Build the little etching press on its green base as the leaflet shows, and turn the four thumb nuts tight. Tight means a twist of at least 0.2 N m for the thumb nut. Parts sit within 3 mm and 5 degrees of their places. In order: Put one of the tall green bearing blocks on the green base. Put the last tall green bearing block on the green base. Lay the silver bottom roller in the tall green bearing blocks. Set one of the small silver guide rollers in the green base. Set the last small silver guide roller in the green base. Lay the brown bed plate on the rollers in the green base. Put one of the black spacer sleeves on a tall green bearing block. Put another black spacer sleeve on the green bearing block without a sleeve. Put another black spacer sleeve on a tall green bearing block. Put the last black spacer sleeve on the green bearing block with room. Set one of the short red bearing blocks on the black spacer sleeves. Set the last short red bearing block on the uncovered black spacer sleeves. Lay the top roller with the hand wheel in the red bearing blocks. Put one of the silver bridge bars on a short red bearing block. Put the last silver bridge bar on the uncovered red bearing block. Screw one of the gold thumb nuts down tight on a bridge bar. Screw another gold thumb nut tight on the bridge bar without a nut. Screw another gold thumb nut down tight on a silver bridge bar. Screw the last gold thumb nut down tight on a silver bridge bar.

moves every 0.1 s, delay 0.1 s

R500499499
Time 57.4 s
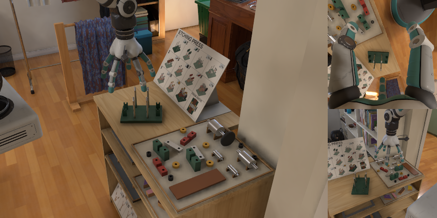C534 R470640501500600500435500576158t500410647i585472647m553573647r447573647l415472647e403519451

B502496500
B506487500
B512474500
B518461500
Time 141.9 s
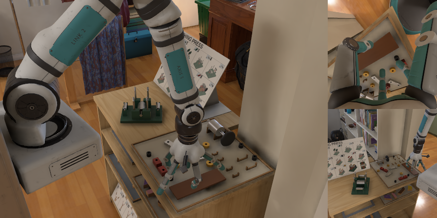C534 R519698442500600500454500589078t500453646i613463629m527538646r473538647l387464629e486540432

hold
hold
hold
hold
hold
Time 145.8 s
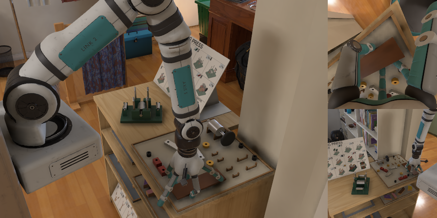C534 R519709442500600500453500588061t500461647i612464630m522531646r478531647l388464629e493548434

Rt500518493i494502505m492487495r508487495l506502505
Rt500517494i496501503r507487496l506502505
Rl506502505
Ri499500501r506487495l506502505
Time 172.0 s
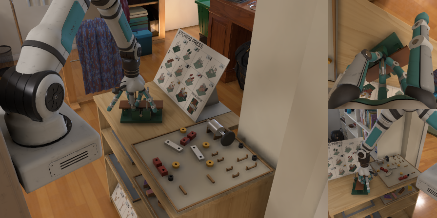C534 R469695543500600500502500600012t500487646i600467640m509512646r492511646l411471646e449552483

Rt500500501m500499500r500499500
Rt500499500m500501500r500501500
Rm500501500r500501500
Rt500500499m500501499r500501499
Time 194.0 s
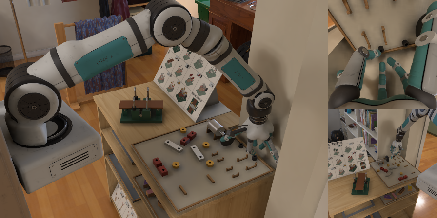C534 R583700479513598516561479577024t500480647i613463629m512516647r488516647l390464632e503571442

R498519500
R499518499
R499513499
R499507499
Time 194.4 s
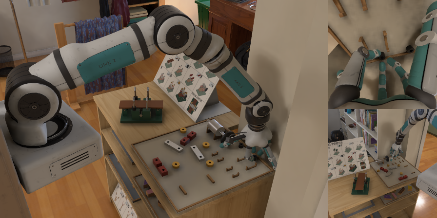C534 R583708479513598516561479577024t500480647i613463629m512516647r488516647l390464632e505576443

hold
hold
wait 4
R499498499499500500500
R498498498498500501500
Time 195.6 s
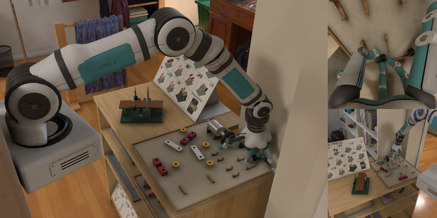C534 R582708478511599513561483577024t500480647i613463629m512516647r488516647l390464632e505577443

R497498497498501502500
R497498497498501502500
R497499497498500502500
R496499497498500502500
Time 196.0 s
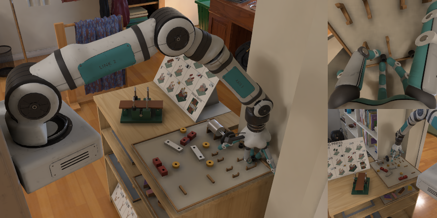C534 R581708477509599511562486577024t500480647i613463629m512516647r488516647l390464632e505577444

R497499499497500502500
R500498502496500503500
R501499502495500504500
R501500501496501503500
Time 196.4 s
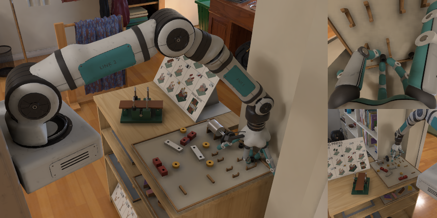C534 R580708477504600505563493578024t500480647i613463629m512516647r488516647l390464632e505580445

R500501501497500502500
R500501501497500502500
R500500500498500502500
R500499500499500501500
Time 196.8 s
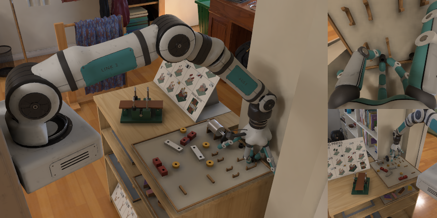C534 R581708477500600500563500578024t500480647i613463629m512516647r488516647l390464632e506583446

hold
hold
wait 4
Rt500504500m497497500r503496500l497499497
Rt500505500m496496500r504495500
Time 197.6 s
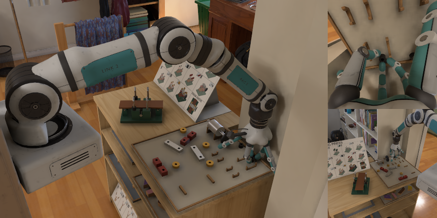C534 R581708477500600500563500578023t500481647i613463629m512516647r488516647l390464632e506584446

Rt500505500m496495500
Rt500505500m496495499r504495499
Rt500502500m498496499
Rt500506496i499501501m496495496r504495496l498499498
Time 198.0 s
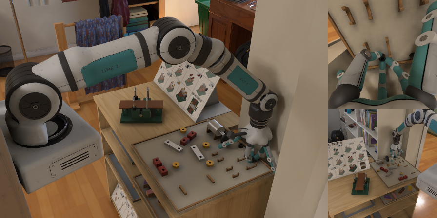C534 R581708477500600500563500578014t500485647i613463629m509512648r491512648l390464632e506584446

Rt500512492i496501504m493491493r507491493l501500501
Rt500517489i493502506m491488491r509488491l504501503
R499496499l506502505
R499489499t500515491i494502505l507502505
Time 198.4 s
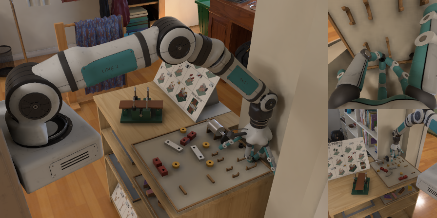C534 R581708477500600500563500578011t500486646i607465634m508511646r492511646l394465635e506583446

R498479500i494502505l506502505
R497471502i494502505l506502504
R488469507500498500500i494502504l506502504
R476472515500494500500i497501502l503501502
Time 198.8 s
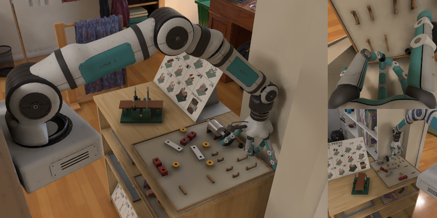C534 R579698479500600500562500578011t500486646i601467639m508511646r492511646l401468640e503574446

R464476523500489500500l503501502
R455480530500484500500i497501502m491489492l503501502
R450483532500480500500
R449485532500478501500
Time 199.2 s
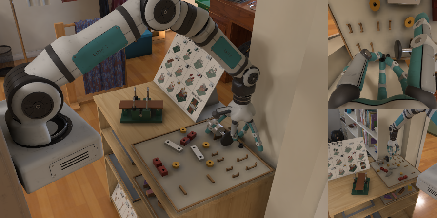C534 R561689491501600500543500590011t500486646i598468641m508511646r492511646l404469642e493560452

R450486532500477501500
R450486533500477501500
R450486533500478500500
R449485532500478500500
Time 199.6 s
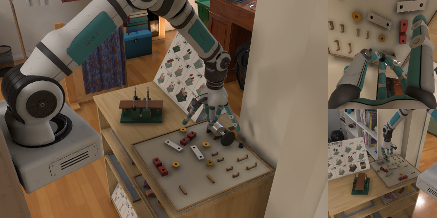C534 R540684505501600500511500599011t500486646i597468642m508511646r492511646l405469643e482551458

R449485532500478501500
R450486532500478501500
R451486532500478501500
R450486532500477501500
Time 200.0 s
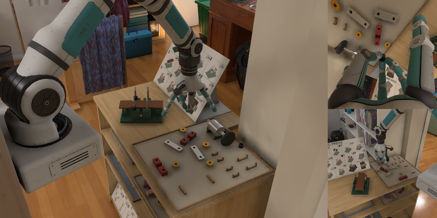C534 R518678519501600499478501598011t500486646i597468642m508511646r492511646l405469643e469544464

R450486532501477501500
R450486531501478501500
R451487531500480500500
R452490530500483500500
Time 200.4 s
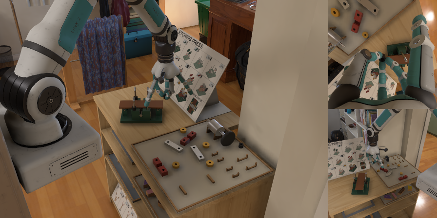C534 R499673532500600500451500587011t500486646i597468642m508511646r492511646l405469643e461541467

R459496526500487501500
R469504519500493501500
R481512512501497501500
R491517505
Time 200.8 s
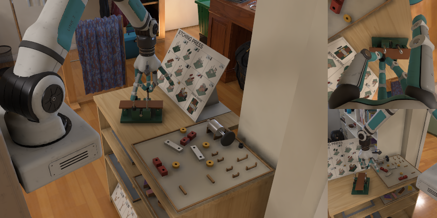C534 R483674543500600499438501578011t500486646i597468642m508511646r492511646l405469643e452543473

R498515500
R500507498
R500501498
hold
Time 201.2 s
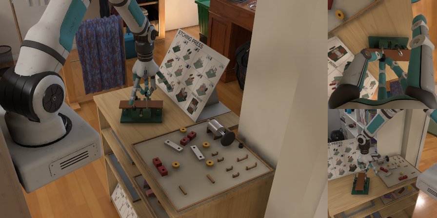C534 R482678543500600500438500578011t500486646i597468642m508511646r492511646l405469643e453545475

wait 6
R501499498
hold
hold
hold
hold
R500500498
R500502498
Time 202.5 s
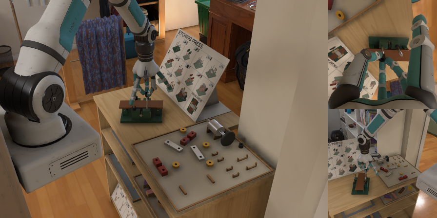C534 R483678543500600500438500578011t500486646i597468642m508511646r492511646l405469643e453545475

R500503499
R500504499m490489491r510489492
R500504499
R500505498
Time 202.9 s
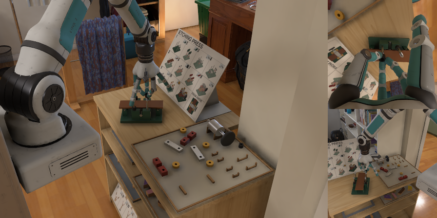C534 R483680543500600500438500578011t500486646i597468642m508511646r492511646l405469643e453546476

R499506498
R500506498
R500505498
R500504498
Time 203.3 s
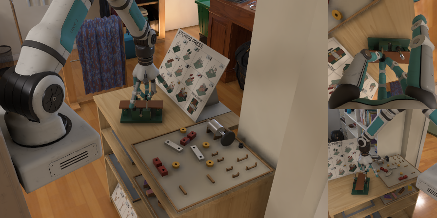C534 R483683543500600500438500578011t500486646i597468642m508511646r492511647l405469643e454547477

R500505498
R501504499
R502502499
R501499498
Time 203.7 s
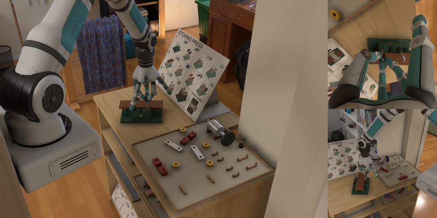C534 R483685543500600500438500578011t500487646i597468642m508511646r492511647l405469643e454548478

R500499496
R499500497
R498499498
R498499499
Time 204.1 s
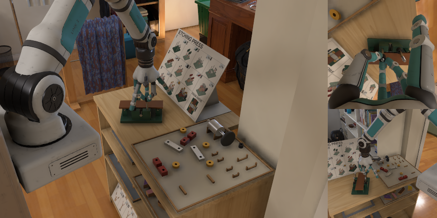C534 R483685543500600500438499578012t500487646i597468642m508512646r492512647l405469643e454548477

R500500501
hold
R500500498
R500500497
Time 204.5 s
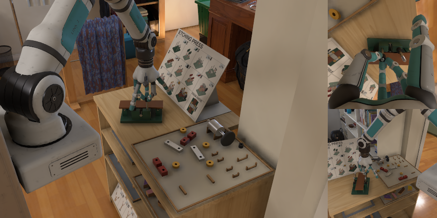C534 R483685543500600500438500578012t500487646i597468642m508512646r492511647l405469643e454549478

R500502498
R500504498
R500505498
R500504498
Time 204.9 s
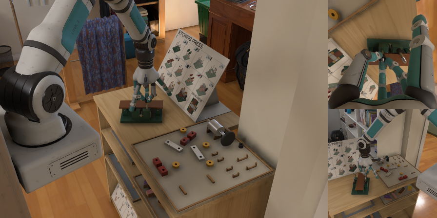C534 R482686543500600500438500578012t500487646i597468642m508512646r492511647l405469643e454549478

R500504499
R500504499t500513492r511488491
R500505498
R500505498
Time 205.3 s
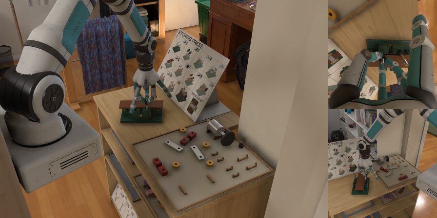C534 R483689543500600500438500578012t500487646i597468642m508512646r492511647l405469643e455551479

R500505498
R500504499
R500504499
R500504499
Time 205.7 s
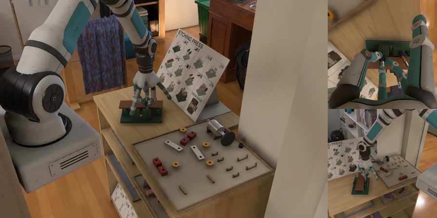C534 R483691543500600500438500578012t500487646i597468642m508512646r492511647l405469643e455552480

R500505498
R500505498
R500504498
R500504499
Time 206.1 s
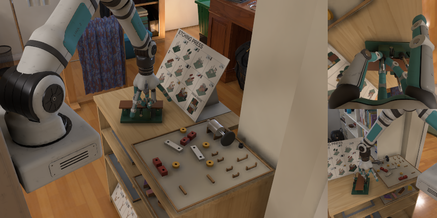C534 R483693543500600500438500578012t500487646i597468642m508512646r492511647l405469643e456553481

R500505499
R500504498
hold
hold
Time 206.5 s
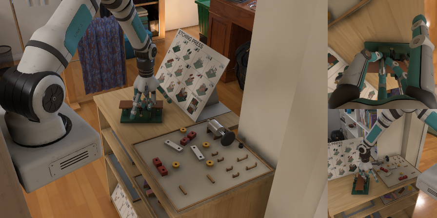C534 R483695543500600500438500578012t500487646i597468642m508512646r492511647l405469643e456555482

hold
Rt500507496m495494496r506493495
Rt500499500m500499500r500499500
Rm500501500r500501500
Rm500501500r500501500
R500499499t500500499m500501499r500501499
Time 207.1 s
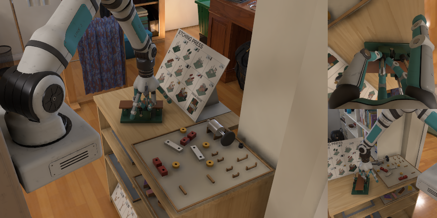C534 R483695543500600500438500578016t500485646i597468642m509514647r491513647l405469643e456555482

Rt500499499m501501499r500501499
Rt500496499m502503499r498503499
Rt500496500m503503500
Rt500498500i501500499m502502500l499500499
Rt500499501i508498494l491497494
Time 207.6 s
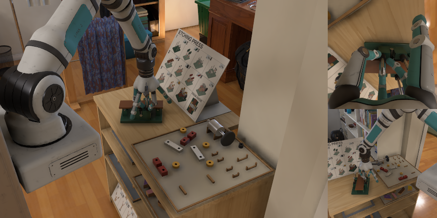C534 R483695543500600500438500578022t500481645i596468642m511516646r489516646l405469643e456555482

Rt500499501i510497493l487496491
R500498499i511496491l486496490
R500494499i510497492l491497492
R500487498l496499496
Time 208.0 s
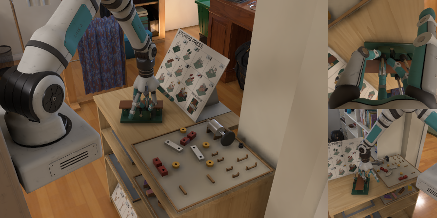C534 R483695543500600500438500578023t500481646i606465635m511516646r489516646l393465634e456555482

R500477498i505499496l496499496
R500465499i502499498l498499498
R505463496500501499500
R514471491500503499500
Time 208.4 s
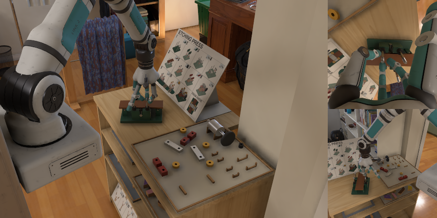C534 R483682542501600500438500578023t500481646i612464630m511516646r489516646l393465635e454547476

R528483485500508500500
R542493478501514499500
R550500474503519499500
R552504471504523498500
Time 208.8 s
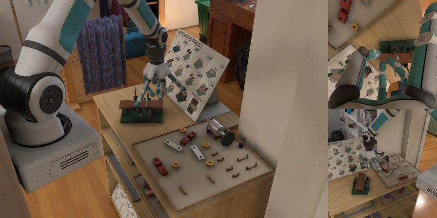C534 R499678534502600502454499589023t500481646i611464631m511516646r489516646l393465635e460544470

R552506471504525498500
R552506472504525499500
R553506472504525499500
R553506471504525499500
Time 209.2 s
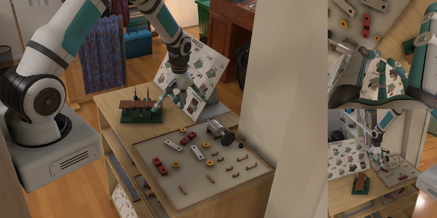C534 R522681523505600507489494599023t500481646i611464631m511516646r489516646l393465635e471546464

R553506471504525499500
R553506472505525499500
R553506472505524499500
R553506472505524500500
